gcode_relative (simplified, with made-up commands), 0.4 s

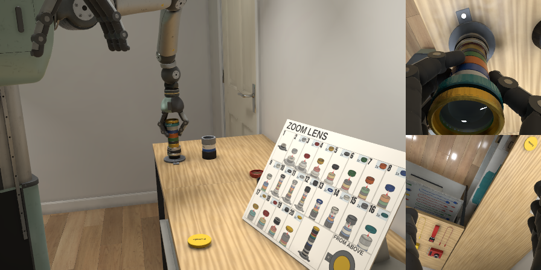R 515 46 1348, 0 0 -100, 0 100 0, 126, tips 0 -75 145, 23 74 147, 0 74 147, -23 74 147. L -127 682 967, 0 -1 -100, 75 66 -1, 37, tips 0 24 143, 23 -18 144, 0 -31 147, -23 -20 145. Base. Camera 1231 -270 1363, -75 61 -24, 64 77 -5

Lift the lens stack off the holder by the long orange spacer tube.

T2 G91 G1 X1.4 Y1.6 Z2.6 A0.0 B0.0 C0.0 S21.6
T2 M100 (thumb) 0.0 -1.7 0.0
T2 M100 (index) 0.0 -0.3 1.0
T2 M100 (middle) 0.0 1.8 0.0
T2 M100 (ring) 0.0 0.5 0.6
